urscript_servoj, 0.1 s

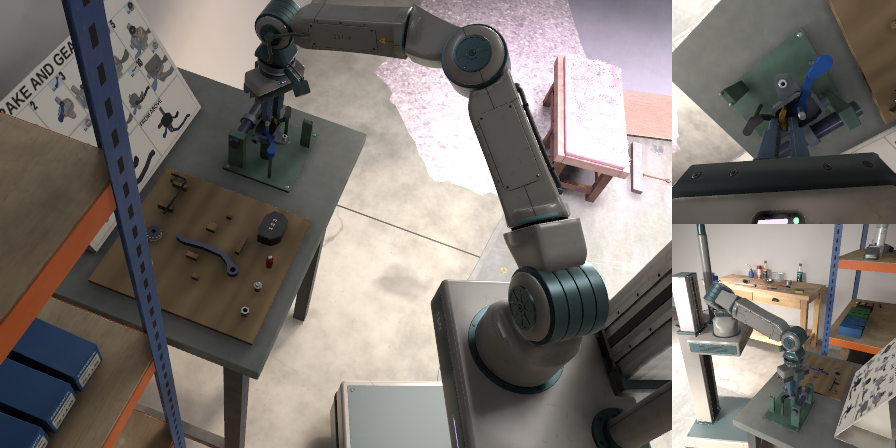R joints 76 63 56 68 129 -72 -151, 477 -495 951, 1 0 -100, 80 60 1, 11. Torso joints 555. Base. Camera 512 424 1861, -14 -58 -80, -99 4 14
servoj([1.3325, 1.1070, 0.9695, 1.1798, 2.2599, -1.2583, -2.6276])
rq_move(229)
set_torso([0.555])
set_base([0.000, 0.000, 0.0000])

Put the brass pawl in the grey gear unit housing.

servoj([1.3319, 1.1078, 0.9693, 1.1784, 2.2599, -1.2587, -2.6283])
rq_move(196)
